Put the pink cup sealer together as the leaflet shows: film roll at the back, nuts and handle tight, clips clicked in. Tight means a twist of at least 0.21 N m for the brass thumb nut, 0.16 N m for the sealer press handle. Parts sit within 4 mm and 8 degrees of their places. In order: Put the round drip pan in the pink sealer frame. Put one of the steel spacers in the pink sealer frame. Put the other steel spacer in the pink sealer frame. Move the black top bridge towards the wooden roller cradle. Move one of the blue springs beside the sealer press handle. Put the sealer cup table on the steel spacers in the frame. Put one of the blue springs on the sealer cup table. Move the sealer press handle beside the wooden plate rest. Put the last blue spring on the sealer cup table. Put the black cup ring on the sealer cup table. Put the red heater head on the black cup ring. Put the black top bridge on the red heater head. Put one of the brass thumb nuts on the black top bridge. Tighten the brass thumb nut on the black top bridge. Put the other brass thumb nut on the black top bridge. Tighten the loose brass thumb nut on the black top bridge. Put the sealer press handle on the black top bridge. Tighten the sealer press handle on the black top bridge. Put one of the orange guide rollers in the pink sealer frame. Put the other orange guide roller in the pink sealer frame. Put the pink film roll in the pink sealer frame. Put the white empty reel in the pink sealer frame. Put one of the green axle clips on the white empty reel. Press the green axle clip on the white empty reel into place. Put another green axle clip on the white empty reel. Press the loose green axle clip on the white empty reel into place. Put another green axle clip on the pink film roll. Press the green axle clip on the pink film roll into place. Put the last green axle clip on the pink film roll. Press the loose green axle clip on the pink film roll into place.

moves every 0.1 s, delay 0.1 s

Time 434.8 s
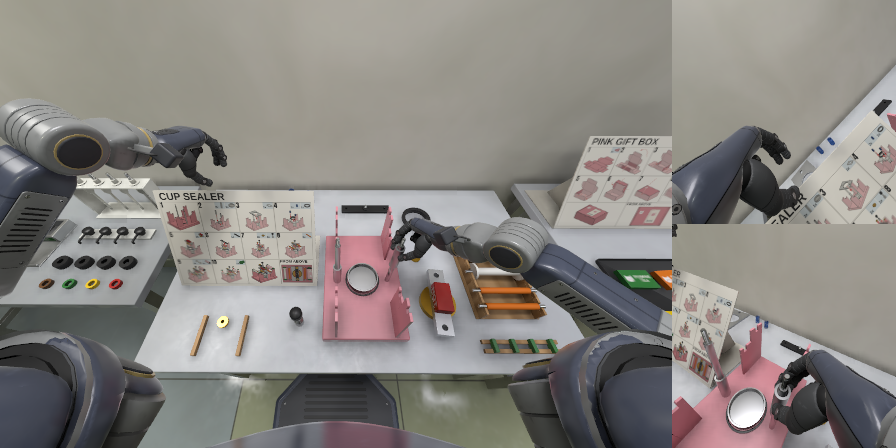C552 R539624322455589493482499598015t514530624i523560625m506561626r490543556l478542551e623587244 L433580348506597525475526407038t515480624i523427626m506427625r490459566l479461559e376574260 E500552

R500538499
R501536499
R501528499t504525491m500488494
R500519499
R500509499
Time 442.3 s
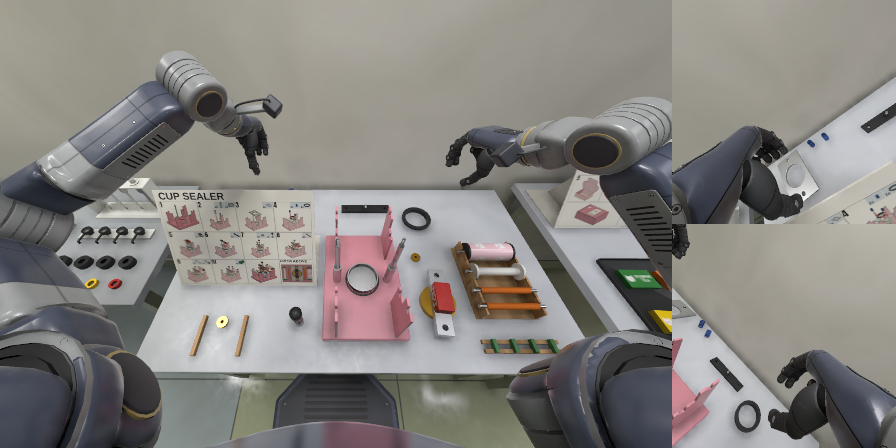C552 R568579348493597525474474593038t515521624i523573626m506574626r490540566l479539560e626572259 L453586366500600501500501400059t515490624i521416626m504416625r488415622l472413609e393558294 E500552

B510474500
B514465500
B517456500
B519449501
B521444501
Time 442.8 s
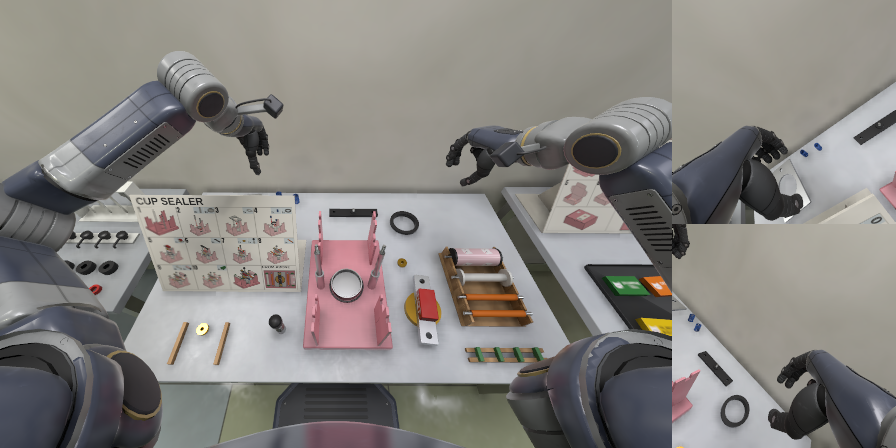C552 R568579349493597525474475593038t515521624i523573626m506574626r490540566l479539560e629572260 L453586367500600501500501400059t515490624i521416626m504416625r488415622l472413609e396558295 E500552

B523441500
B524439500
B524439500
B523441500
B521445500
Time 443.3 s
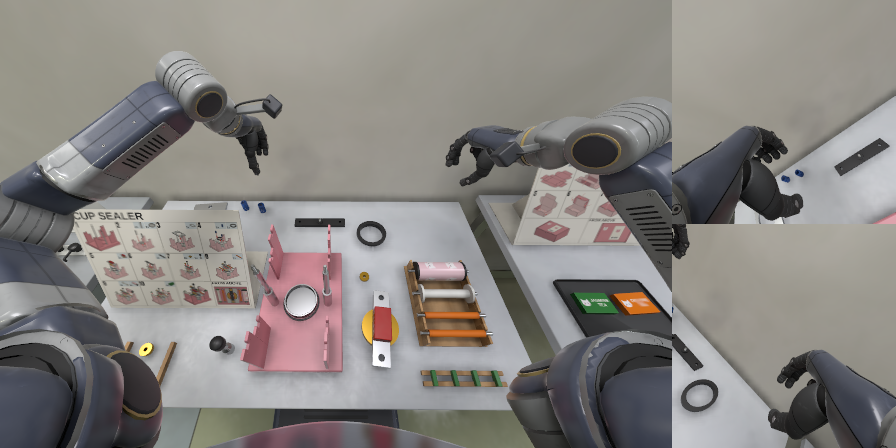C552 R567579348493597525474475593038t515521624i523573626m506574626r490540566l479539560e628571260 L452586366500600501500501400059t515490624i521416626m504416625r488415622l472413609e395558294 E500552

B519451500
B516458500
B513466500
B509476500
B506486500
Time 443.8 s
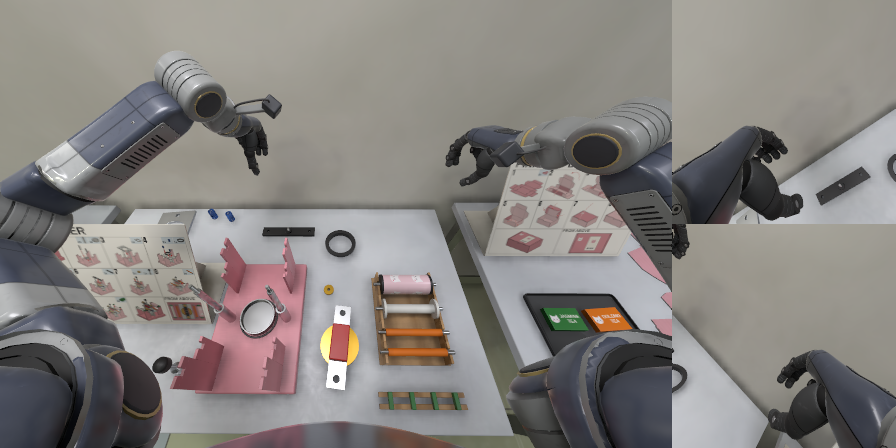C552 R567579348493597525474474593038t515521624i523573626m506574626r490540566l479539560e625571259 L452586366500600501500501400059t515490624i521416626m504416625r488415622l472413609e392558293 E500552

hold
hold
hold
hold
hold
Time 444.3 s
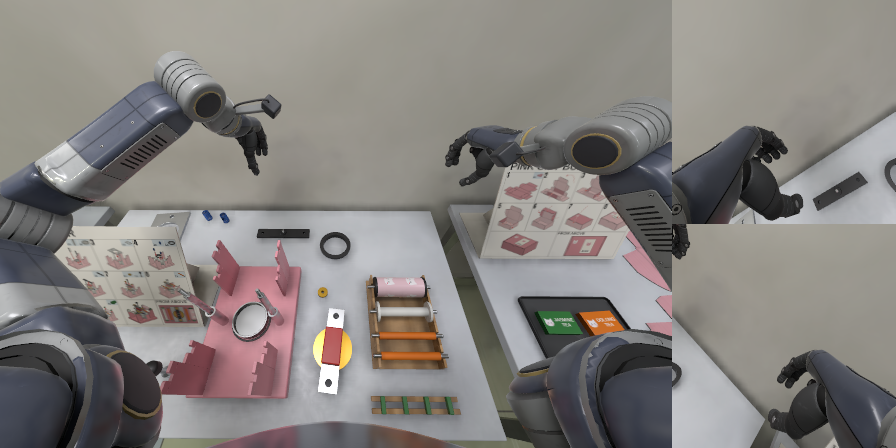C552 R568579348493597525474474593038t515521624i523573626m506574626r490540566l479539560e626571259 L453586366500600501500501400059t515490624i521416626m504416625r488415622l472413609e393558294 E500552

hold
hold
hold
L499516499
L499533499
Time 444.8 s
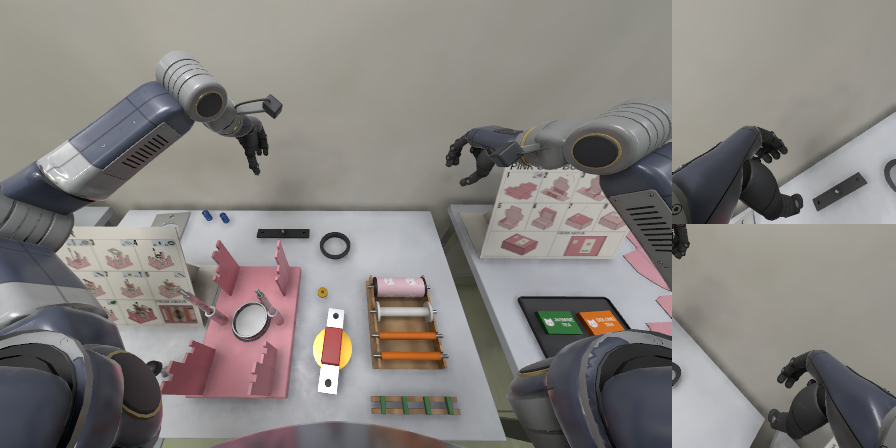C552 R567579348493597525474474593038t515521624i523573626m506574626r490540566l479539560e625572259 L453586367500600501500501400059t515490624i521416626m504416625r488415622l472413609e392560293 E500552

L499544499e496524494
L500548500e498526494
L500550500e499527494
L500551499e500528493
L499551499e502526494
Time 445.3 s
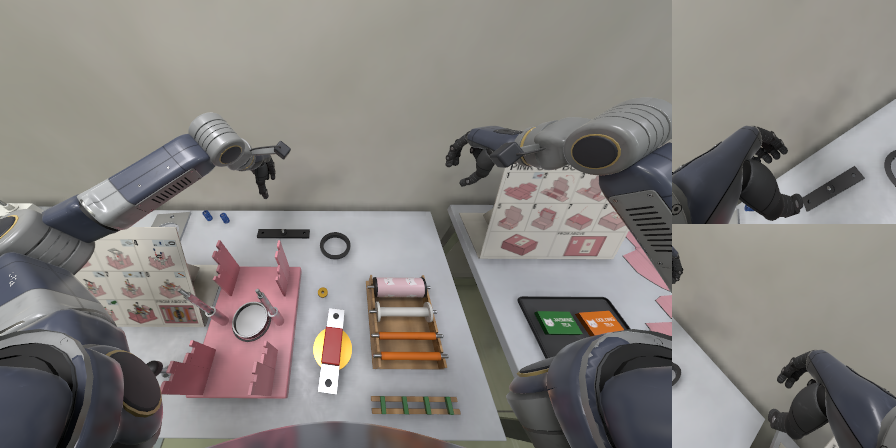C552 R567579348493597525474474593038t515521624i523573626m506574626r490540566l479539560e625571259 L453612367500600501500501400059t515490624i521416626m504416625r488415622l472413609e391574290 E500552

L499551499e503526493
L499551500e504527493
L499550500e506526494
L500547499e507524494
L500543499e507521494
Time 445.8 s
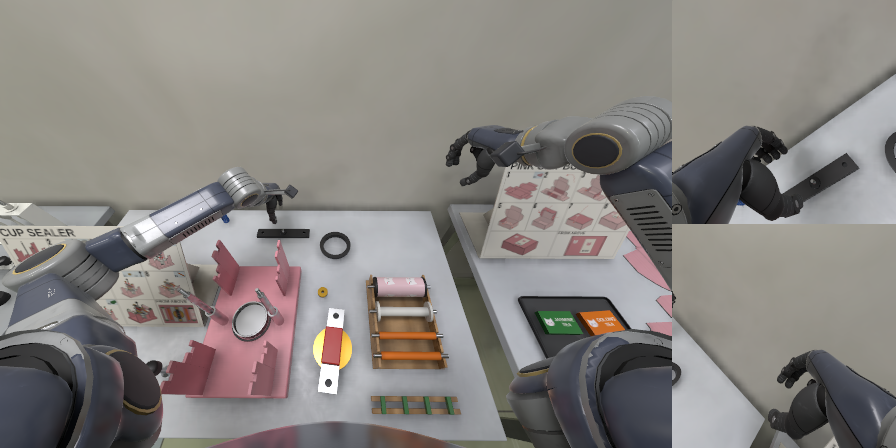C552 R568579348493597525474474593038t515521624i523573626m506574626r490540566l479539560e625571259 L452640367500600501500501400059t515490624i521416626m504416625r488415622l472413609e394588286 E500552

L500534499e506516496
L499523499
L499511500
hold
hold
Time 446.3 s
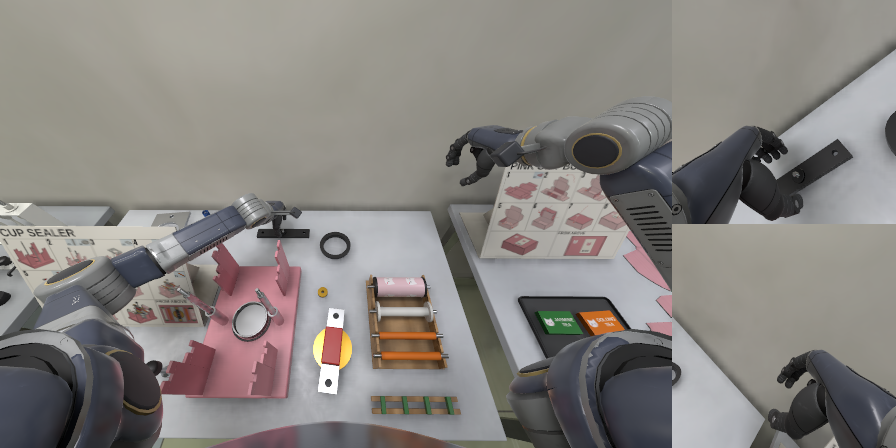C552 R567579348493597525474474593038t515521624i523573626m506574626r490540566l479539560e625571259 L452654367500600501500501400059t515490624i521416626m504416625r488415622l472413609e396593285 E500552

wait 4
L499499499
hold
hold
hold
Le498491504
L500499499e496476512
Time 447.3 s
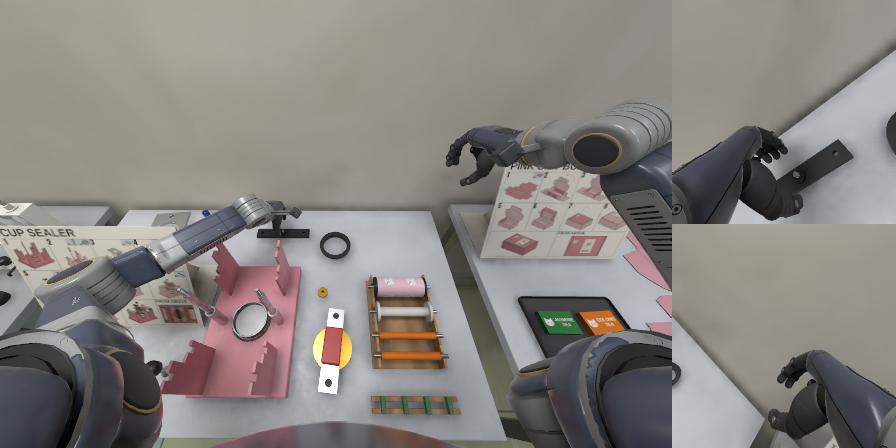C552 R567579348493597525474474593038t515521624i523573626m506574626r490540566l479539560e625571259 L452654367500600501500501400059t515490624i521416626m504416625r488415622l472413609e395592285 E500552

Le496465517
Le498462518
Le501460518
Le506463518
Le509464517
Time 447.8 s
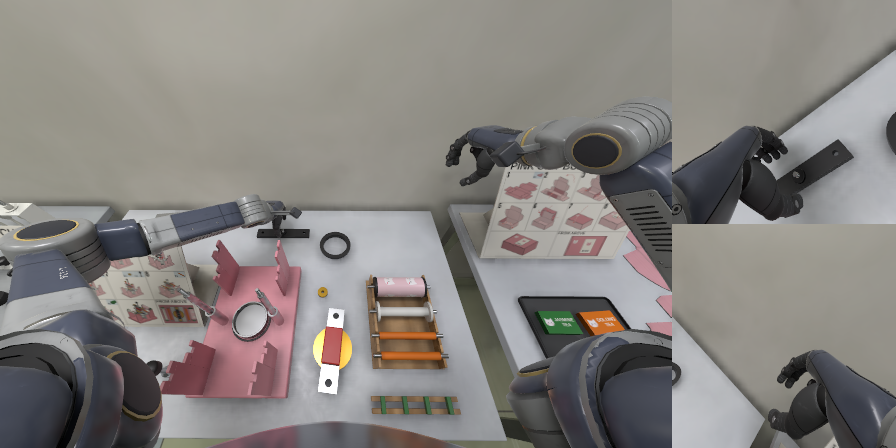C552 R567579348493597525474474593038t515521624i523573626m506574626r490540566l479539560e625571259 L452654367500600501500501400059t515490624i521416626m504416625r488415622l472413609e395572294 E500552

Le511464516
Le511470513
hold
hold
hold
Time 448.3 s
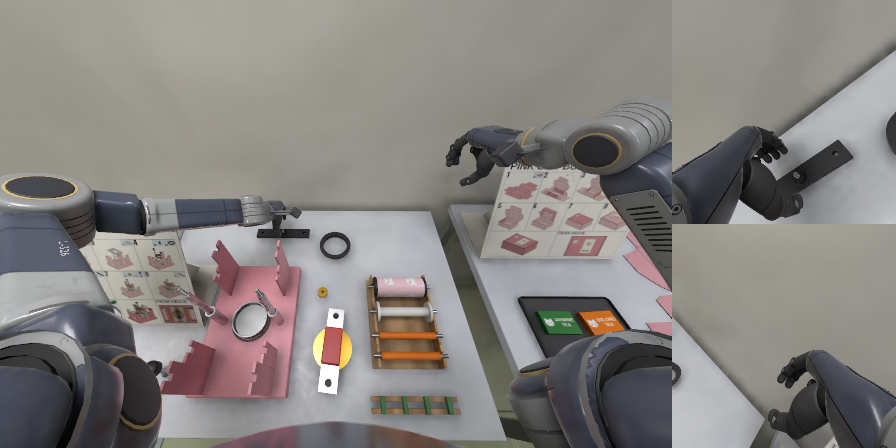C552 R567579348493597525474474593038t515521624i523573626m506574626r490540566l479539560e625571259 L452654367500600501500501400059t515490624i521416626m504416625r488415622l472413609e399560300 E500552

L500500499
L501500500
L501500500
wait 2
L499512499t500496500i500504500m500504500r500504500l500504500e503509502
L499525499t500488500i500511500m500512500r500512500l500512500e505518503
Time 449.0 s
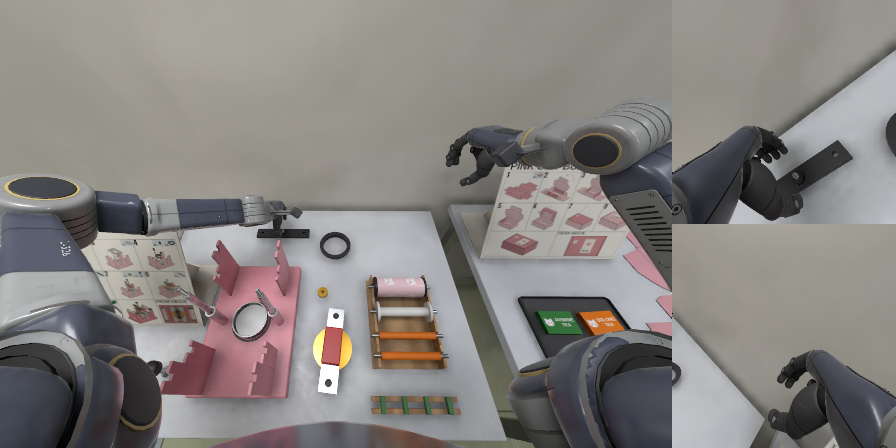C552 R567579348493597525474474593038t515521624i523573626m506574626r490540566l479539560e625571259 L453654368500600501500501400059t515490624i521416626m504416625r488415622l472413609e399562300 E500552

L500527499501501500500t500488500i500512500m500512500r500512500l500512500e505521502
L500521499t500489500i500512500m500512500r500512500l500511500
L500511499t500490500i500513500m500512500r500512500l500512500
L500503499500500500500t500491500i500506500m500505500r500505500l500505500
Lt501495499i500503499m500501499r500503499l500505500
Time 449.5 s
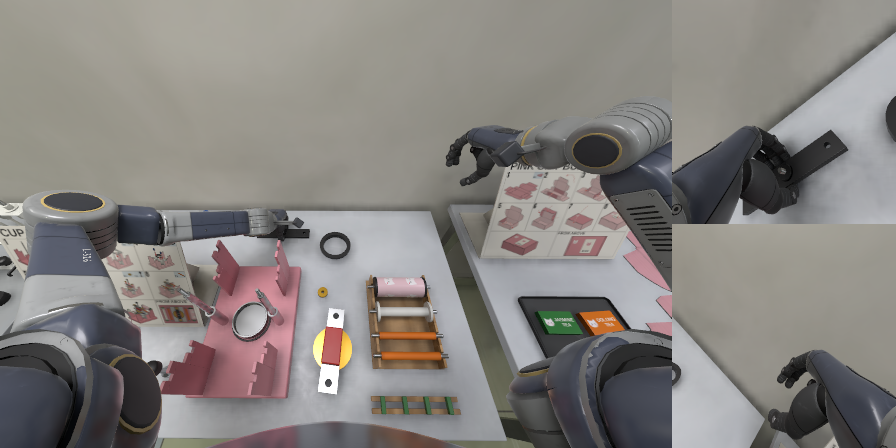C552 R567579348493597525474474593038t515521624i523573626m506574626r490540566l479539560e625572259 L453664368500600501499501400030t514478625i521432626m504432626r488432622l472432609e401568301 E500552

Lt502479493i499510496m500504497r500504499
Lt504465486i499518493m500509496r500505498
Lt505461484i499520493m500510496
Lt505460484i499521493m501511497r500505498l500502500
Lt505461484l500503500
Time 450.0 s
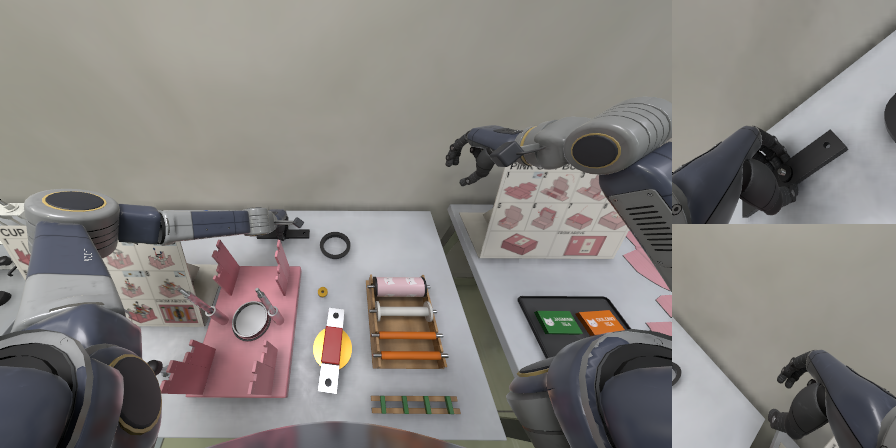C552 R567579349493597525474474593038t515521624i523573626m506574626r490540566l479539560e625571260 L453664368500600501499501400028t515476624i521433625m503433625r487433621l472434609e401568301 E500552

Lm501511496
Li500522493
L499500499
L499490499
L499479500
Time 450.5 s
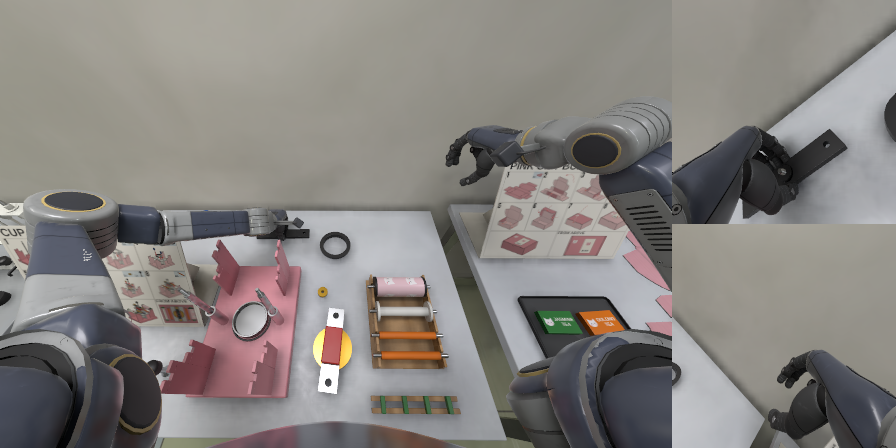C552 R567579349493597524474475593038t515521624i523573626m506574626r490540566l479539560e625571259 L453663367500600501499501400028t516475624i520433626m504433625r487434621l472437609e401567300 E500552

L499475500e499480501
L500479498t502462484i500523491r501504499
L501488498
L500495499
hold
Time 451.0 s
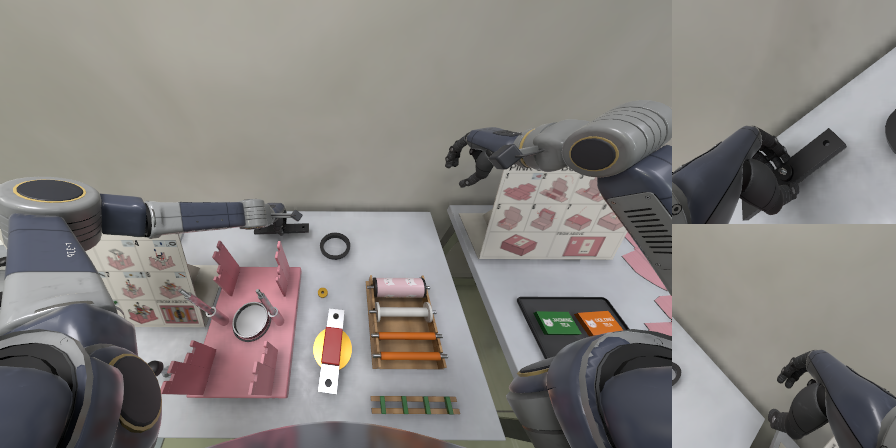C552 R567580348493597525474474593038t515521624i523573626m506574626r490540566l479539560e625572259 L453656367500600501499501400027t516476624i521433625m504433625r488434621l472437609e399562300 E500552

hold
L506486499t501462484i499523492
L516475498
L531480497500501499500e516491512
L544492497e526500519
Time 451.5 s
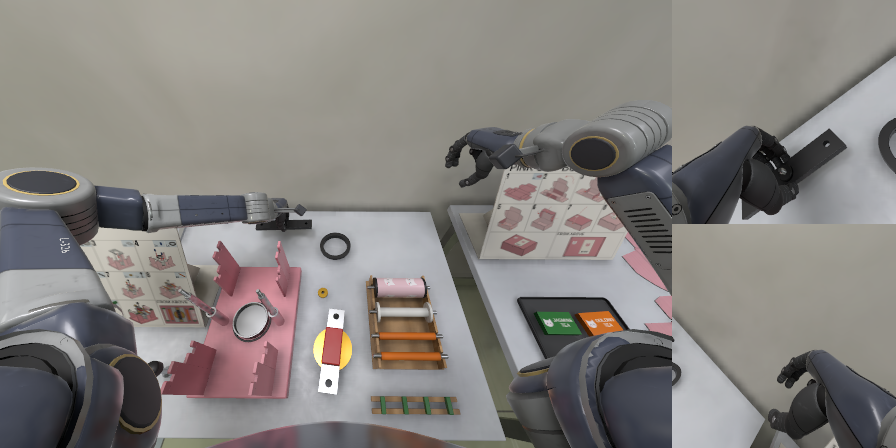C552 R568579348493597525474474593038t515521624i523573626m506574626r490540566l479539560e625572259 L460649367501600501499501400027t516475624i520433625m504433625r488433621l472437609e402557302 E500552

L550499497499501499500e531507521
L551500497e534509520
L551501496500502500500e535510518
L550500496e537511516
L550501496500501499500e539511514
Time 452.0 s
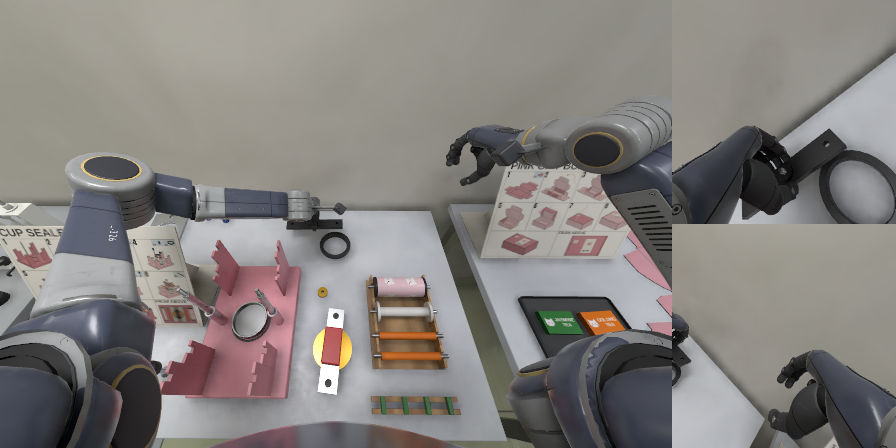C552 R567579348493597525474474593038t515521624i523573626m506574626r490540566l479539560e625571259 L488649366501600500496500400027t516475624i520433625m504433625r488433621l472437609e420562312 E500552

L550501496500501498500e540509512
L550501496500501499500t500462484e540510509
L550500497500502499500e542509507
L549500497e543509504
L549500496500501499500e546509502
